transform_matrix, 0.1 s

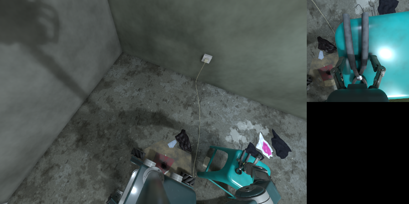R 476 466 -19, 8 32 -94, 97 -23 0, 57. Base. Head 115 65. Camera -84 212 980, -18 38 -91, 91 42 0
matrix: 0.220 0.972 0.076 0.476 0.917 -0.233 0.325 0.466 0.334 -0.002 -0.943 -0.019; gripper: 0.057
base: 0.000 0.000 0.000
head: 2.006 1.136

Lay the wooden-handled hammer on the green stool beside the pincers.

matrix: 0.220 0.972 0.077 0.476 0.917 -0.233 0.325 0.466 0.334 -0.001 -0.943 -0.015; gripper: 0.059
